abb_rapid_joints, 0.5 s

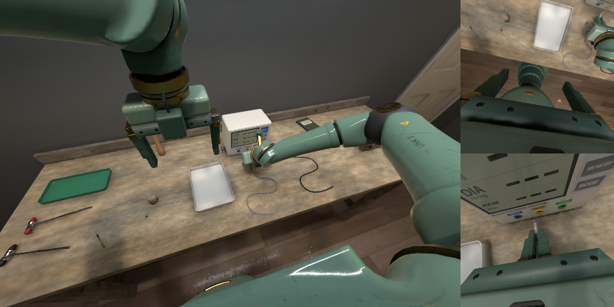R joints 87 42 -121 101 40 -57 111, 556 -232 885, 65 1 -76, 1 -100 0, 6. L joints 128 15 -98 107 151 -99 118, 349 7 1194, 0 0 -100, 0 -100 0, 110. Torso joints 380. Camera 129 -22 1416, 65 -19 -74, -27 -96 0
T_ROB_R: MoveAbsJ [86.9,42.4,-120.6,100.8,39.6,-56.8,111.4], vmax, fine, tool0;
T_ROB_R: g_MoveTo 6.1;
T_ROB_L: MoveAbsJ [128.5,14.8,-98.2,107.1,151.5,-98.7,118.1], vmax, fine, tool0;
T_ROB_L: g_MoveTo 110.0;
Set_torso [380.3];

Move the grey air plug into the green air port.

T_ROB_R: MoveAbsJ [89.2,48.8,-123.3,98.7,37.6,-47.4,104.6], vmax, fine, tool0;
T_ROB_R: g_MoveTo 0.0;
T_ROB_L: MoveAbsJ [128.6,14.8,-98.1,107.1,151.7,-98.8,118.0], vmax, fine, tool0;
Set_torso [379.0];
